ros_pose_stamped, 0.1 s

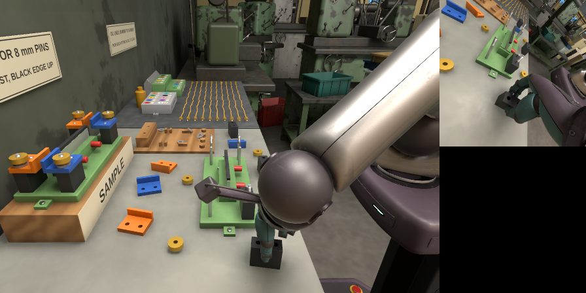R 408 179 38, 0 0 -100, -20 -98 0, 21, tips 15 28 124, 24 64 125, 7 65 125, -10 40 63, -21 39 57. Base. Camera 502 531 408, -3 -90 -44, -100 2 1
pose: {position: {x: 0.4084, y: 0.1788, z: 0.0379}, orientation: {x: -0.995, y: 0.099, z: -0.001, w: 0.001}}
gripper: {position: 0.0212}
thumb: {thumb_x: 0.0149, thumb_y: 0.0283, thumb_z: 0.1239}
index: {index_x: 0.0240, index_y: 0.0642, index_z: 0.1254}
middle: {middle_x: 0.0068, middle_y: 0.0649, middle_z: 0.1248}
ring: {ring_x: -0.0095, ring_y: 0.0403, ring_z: 0.0629}
little: {little_x: -0.0208, little_y: 0.0392, little_z: 0.0568}
base: {forward: 0.0000, left: 0.0000, turn_left: 0.000}

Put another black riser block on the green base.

pose: {position: {x: 0.4116, y: 0.1750, z: 0.0578}, orientation: {x: -0.998, y: 0.066, z: 0.000, w: 0.000}}
gripper: {position: 0.0063}
thumb: {thumb_x: 0.0166, thumb_y: 0.0449, thumb_z: 0.1191}
index: {index_x: 0.0226, index_y: 0.0555, index_z: 0.1229}
middle: {middle_x: 0.0064, middle_y: 0.0574, middle_z: 0.1219}
ring: {ring_x: -0.0096, ring_y: 0.0404, ring_z: 0.0606}
little: {little_x: -0.0208, little_y: 0.0392, little_z: 0.0548}
base: {forward: -0.0001, left: 0.0000, turn_left: 0.000}
